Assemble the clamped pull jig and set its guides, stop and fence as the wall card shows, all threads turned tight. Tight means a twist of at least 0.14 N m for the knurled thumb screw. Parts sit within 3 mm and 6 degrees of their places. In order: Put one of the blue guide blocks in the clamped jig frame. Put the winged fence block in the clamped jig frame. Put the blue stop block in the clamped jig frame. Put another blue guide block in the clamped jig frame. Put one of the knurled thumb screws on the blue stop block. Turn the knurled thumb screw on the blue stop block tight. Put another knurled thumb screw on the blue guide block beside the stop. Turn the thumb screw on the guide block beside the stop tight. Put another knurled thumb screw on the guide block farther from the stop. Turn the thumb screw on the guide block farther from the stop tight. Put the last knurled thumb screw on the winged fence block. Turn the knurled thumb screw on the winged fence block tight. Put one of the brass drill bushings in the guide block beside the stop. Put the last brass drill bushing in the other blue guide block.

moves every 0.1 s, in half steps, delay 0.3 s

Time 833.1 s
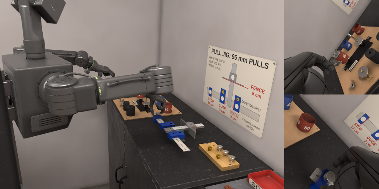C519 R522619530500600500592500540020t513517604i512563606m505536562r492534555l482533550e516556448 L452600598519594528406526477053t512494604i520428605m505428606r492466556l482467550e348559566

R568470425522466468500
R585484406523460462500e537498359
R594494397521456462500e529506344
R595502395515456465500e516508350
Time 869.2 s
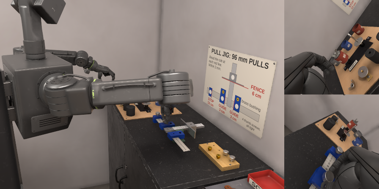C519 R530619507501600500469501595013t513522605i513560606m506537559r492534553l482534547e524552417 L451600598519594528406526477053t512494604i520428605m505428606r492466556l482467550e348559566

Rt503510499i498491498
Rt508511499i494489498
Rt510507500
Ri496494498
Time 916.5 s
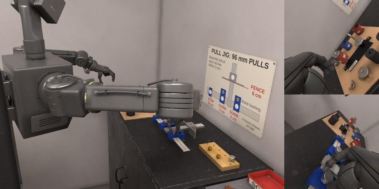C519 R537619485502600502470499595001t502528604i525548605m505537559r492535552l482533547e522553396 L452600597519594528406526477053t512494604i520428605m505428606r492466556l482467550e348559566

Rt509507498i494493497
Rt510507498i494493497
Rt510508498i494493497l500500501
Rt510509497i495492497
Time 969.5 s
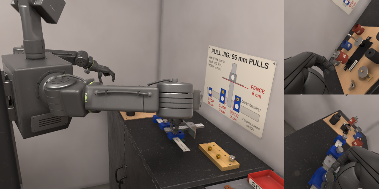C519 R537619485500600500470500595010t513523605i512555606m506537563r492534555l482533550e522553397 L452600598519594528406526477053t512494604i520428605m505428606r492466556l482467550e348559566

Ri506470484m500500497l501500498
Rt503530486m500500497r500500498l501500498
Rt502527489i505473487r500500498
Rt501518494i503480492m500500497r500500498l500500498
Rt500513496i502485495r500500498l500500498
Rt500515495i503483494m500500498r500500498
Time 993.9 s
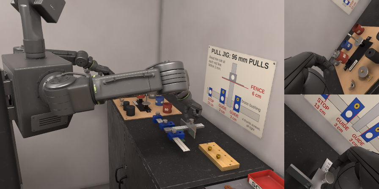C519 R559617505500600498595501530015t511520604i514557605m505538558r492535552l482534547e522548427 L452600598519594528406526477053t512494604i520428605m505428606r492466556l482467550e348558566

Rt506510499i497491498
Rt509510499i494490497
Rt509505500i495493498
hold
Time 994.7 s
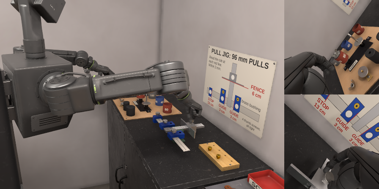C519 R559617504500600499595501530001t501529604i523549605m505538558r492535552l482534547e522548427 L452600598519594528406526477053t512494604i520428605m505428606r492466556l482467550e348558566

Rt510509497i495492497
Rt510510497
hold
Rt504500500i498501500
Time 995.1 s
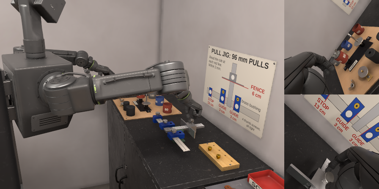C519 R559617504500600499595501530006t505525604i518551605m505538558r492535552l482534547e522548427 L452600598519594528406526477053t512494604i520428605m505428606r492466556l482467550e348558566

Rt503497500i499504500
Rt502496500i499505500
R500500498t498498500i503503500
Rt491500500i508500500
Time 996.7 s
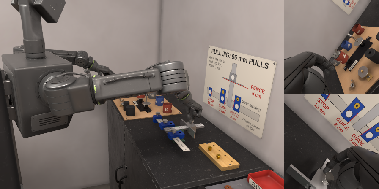C519 R559617504500600499595501530001t502529604i522547605m505538558r492535552l482534547e522548427 L452600598519594528406526477053t512494604i520428605m505428606r492466556l482467550e348558566

Rt510509497
hold
Rt504501499i498502500
Rt503499499i498504500
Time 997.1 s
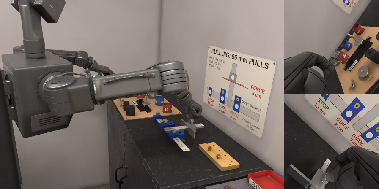C519 R559617504500600499595501530007t507525604i517551605m505538558r492535552l482534547e522548427 L452600598519594528406526477053t512494604i520428605m505428606r492466556l482467550e348558566

Rt503497499i499506500
Rt500498500i500504500
Rt494499500i506501500
Rt488503500i510497500
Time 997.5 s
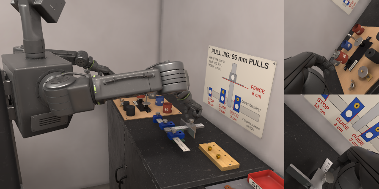C519 R559617504500600499595501530011t511522604i513554605m505538558r492535552l482534547e522548427 L452600597519594528406526477053t512494604i520428605m505428606r492466556l482467550e348558566

Rt487507500i512494500
Rt492508500i508493500
Rt499509500i501492499
Rt506510499i495490497
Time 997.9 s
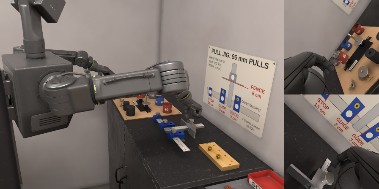C519 R559617505500600498595501530014t506521604i519556605m505538558r492535552l482534547e522548427 L452600598519594528406526477053t512494605i520428605m505428606r492466556l482467550e348558566

Rt509510499i494490497
Rt509505500i495493498
Rt509505500i496494498
Rt509505499
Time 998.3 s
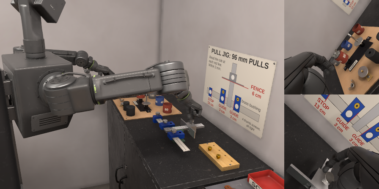C519 R559617504500600498595501530001t500530604i524548604m505538558r492535552l482534547e522548427 L452600598519594528406526477053t512494604i520428605m505428606r492466556l482467550e348558566

Rt510506498i496494497
Rt510507498i495494497
Rt510508498
Rt509508498i496493497
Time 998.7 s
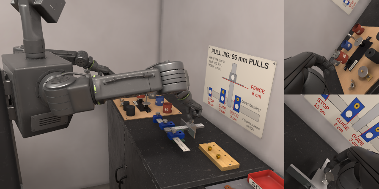C519 R559617504500600499595501530002t501528604i522549605m505538558r492535552l482534547e522548427 L452600598519594528406526477053t512494604i520428605m505428606r492466556l482467550e348558566

Rt509509497
Ri498492497
Rt503499500i499502500
Rt502496500i500505500
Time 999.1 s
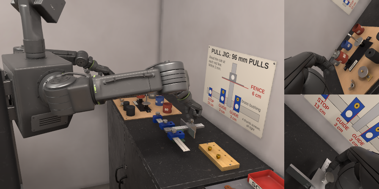C519 R560617504500600499595501530006t506525604i517551605m505538558r492535552l482534547e522548427 L452600598519594528406526477053t512494604i520428605m505428606r492466556l482467550e348558566

Rt501496500i501505500
Rt497499500i504503500
Rt492502500i508499500
Rt489506500i509495500
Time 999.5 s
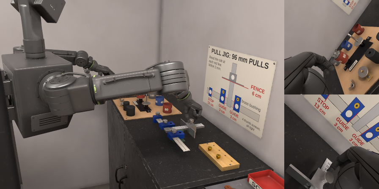C519 R559617504500600499595501530011t509522604i515554605m505538558r492535552l482534547e522548427 L452600598519594528406526477053t512494604i520428605m505428606r492466556l482467550e348558566

Rt491506500i508494500
Rt497508499i502493499
Rt505509499i497491498
Rt509511499i494489497
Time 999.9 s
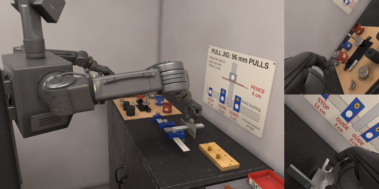C519 R559617505500600498595501530011t502522604i523555605m505538558r492535552l482534547e522548427 L452600598519594528406526477053t512494604i520428605m505428606r492466556l482467550e348558566

Rt510506500i495493498
hold
hold
hold
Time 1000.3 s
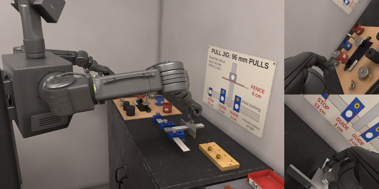C519 R559617504500600498595501530000t500530604i524548604m505538558r492535552l482534547e522548427 L452600598519594528406526477053t512494604i520428605m505428606r492466556l482467550e348558566

hold
Rt508506499
Ri496493497
hold
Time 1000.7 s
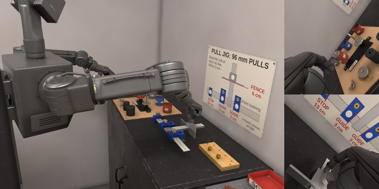C519 R560617504500600499595501530002t502528605i523549605m505538558r492535552l482534547e522548427 L452600598519594528406526477053t512494604i520428605m505428606r492466556l482467550e348558566

Rt508507499
Rt506510498
Rt503505499i500496498
Rt499499499i503502499
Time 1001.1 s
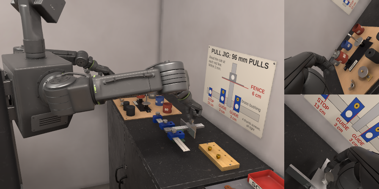C519 R560617504500600499595501530004t502527604i521549605m505538558r492535552l482534547e522548427 L452600598519594528406526477053t512494604i520428605m505428606r492466556l482467550e348558566

Rt497497500i503504500
Rt500496500i500505500
Rt505495500i496505500
Rt509495500i492504500
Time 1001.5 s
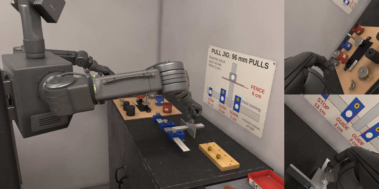C519 R559617504500600499595501530004t502527604i522550605m505538558r492535552l482534547e522548427 L452600598519594528406526477053t512494604i520428605m505428606r492466556l482467550e348558566

Rt509496500i491503500
Rt499501500i501500500
Rt501501501i500501501m500499503r500500501l500500501
Rt503500501i497501501m500499504r500500502
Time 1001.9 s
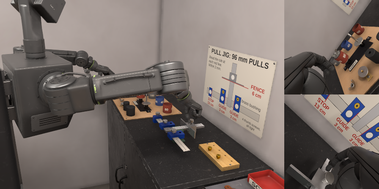C519 R559617505500600498595501530012t506522604i519556604m505538558r492535552l482534547e522548427 L452600598519594528406526477053t512494604i520428605m505428606r492466556l482467550e348558566

Rt505499500i495502500l500500501
Ri497501500m500500502l500500501
R498500498r500499501
hold
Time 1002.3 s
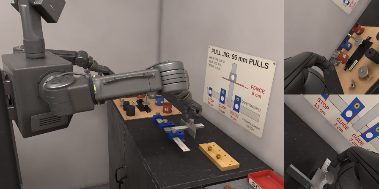C519 R559617504500600498595501530014t509521605i516558605m505537561r492535553l481534548e522548427 L452600598519594528406526477053t512494604i520428605m505428606r492466556l482467550e348558566

hold
Rr500499501l501499501
R500498498
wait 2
Rt501504500i500495500
hold
Rt500505500i500494500
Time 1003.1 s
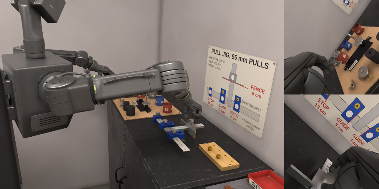C519 R559617505500600498595501530015t512520604i513559606m505537562r492534556l482533550e522548427 L452600598519594528406526477053t512494604i520428605m505428606r492466556l482467550e348558566

Rt500499500i500494500
Rt500501499i500497499
Rt501506499i501493498m500500499r500500499
Rt501511497i501492497m500500497r500500497l500500498
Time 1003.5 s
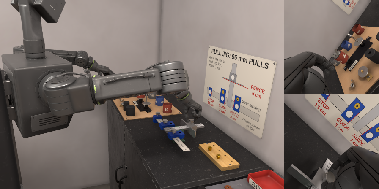C519 R559617505500600498595501530010t512523605i513555606m505537562r492534556l482533550e522548427 L452600598519594528406526477053t512494604i520428605m505428606r492466556l482467550e348558566

Rl501500498
Rt501511498i501492498m500500497
Rt501510498m500500497r500500498l501500498
Rr500500498
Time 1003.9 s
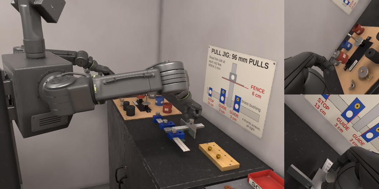C519 R559617505500600498595501530009t513523604i513553605m505537561r492534554l482533549e522548427 L452600598519594528406526477053t512494604i520428605m505428606r492466556l482467550e348558566

Ri502491497m500500497r500500498l500500498
hold
Rm500500498r500500498l500500498
Rm500500498r500500498
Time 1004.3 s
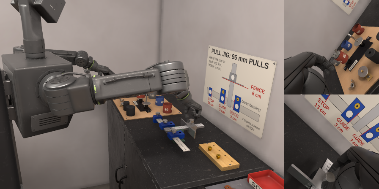C519 R559617505500600498595501530008t513524604i513553606m506537557r492533551l483533546e522548427 L451600598519594528406526477053t512494604i520428605m505428606r492466556l482467550e348558566

hold
hold
Rm500501498r500501499l500501499
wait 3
Rr499501499l500501499
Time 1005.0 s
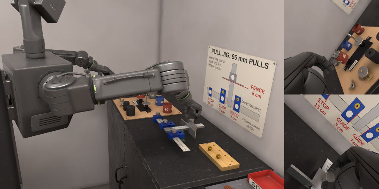C519 R559617505500600498595501530009t513524604i514553605m506538553r492534549l482534544e522548427 L452600598519594528406526477053t512494604i520428605m505428606r492466556l482467550e348558566

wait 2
Rt501506498i501494498m500500501r500500501l500499501
Rt500497500i500503500m500500502r500499502l500499502
Rt499495500i501505500r500499503
Rt495497500i505503500m500500502l501500502
Rt490501500i510499500m500500502r500500502
Rt487505500i512495500
Rt490507500i508493500r500500501l500500501
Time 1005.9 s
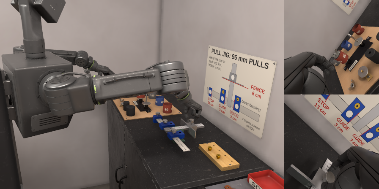C519 R559617505500600499595501530013t513521604i514556605m506538554r491534549l482534544e522548427 L452600598519594528406526477053t512494604i520428605m505428606r492466556l482467550e348558566

Rt497508500i502493499m500500501r500500501
Rt505510499i497491498
Rt509511499i494490497m500500501r500500501
Rt510506500l501500501
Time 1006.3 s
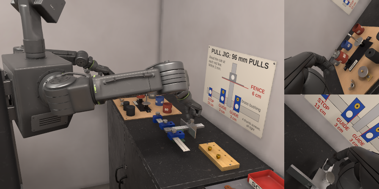C519 R559617505500600498595501530010t501523605i525554605m506538556r492534551l482534546e522548427 L452600598519594528406526477053t512494604i520428605m505428606r492466556l482467550e348558566

Ri495494498
Rt509505499i495494498m500500501
Rt510506498
Ri495494497
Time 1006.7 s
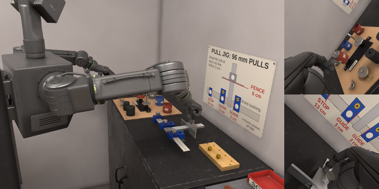C519 R559617505500600499595501530001t502529605i524548605m506538557r492534552l482534547e522548427 L452600598519594528406526477053t512494604i520428605m505428606r492466556l482467550e348558566

Rt510507498i494493497r500500501
Rt510508497i494493497
Rt510509497
Ri497491497
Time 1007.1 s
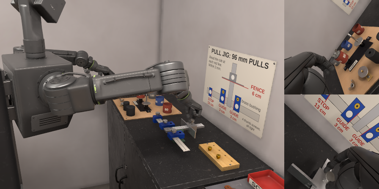C519 R559617505500600499595501530005t505526605i521550605m506538558r492534553l483534547e522548427 L452600598519594528406526477053t512494605i520428605m505428606r492466556l482467550e348558566

Rt503500500i497501500
Rt502497500i498504500
Rt501495500i500505500
Rt497497500i503503500
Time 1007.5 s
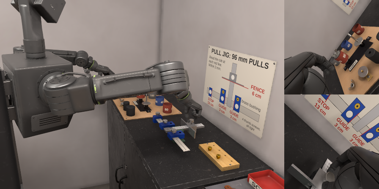C519 R559617505500600499595501530008t512524605i514553605m506538558r492534553l483534547e522548427 L452600598519594528406526477053t512494604i520428605m505428606r492466556l482467550e348558566

Rt491499500i508500500
Rt486504500i512496500
Rt487507500i512494500
Rt494508499i506493499
